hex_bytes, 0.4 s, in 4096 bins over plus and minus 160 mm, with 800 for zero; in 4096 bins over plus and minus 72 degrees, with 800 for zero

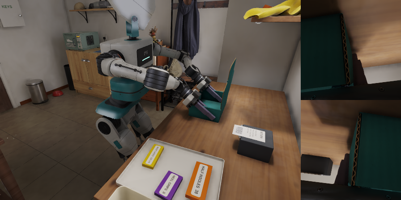R 313 491 790, 71 57 -41, 50 0 87, 9. L 431 495 1000, 70 60 -40, 49 0 87, 9. Base. Camera 519, -1 44 90, 100 2 0

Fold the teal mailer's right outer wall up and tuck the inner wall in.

8008008007FD7FF805D7D800800800800800800FFC800800800
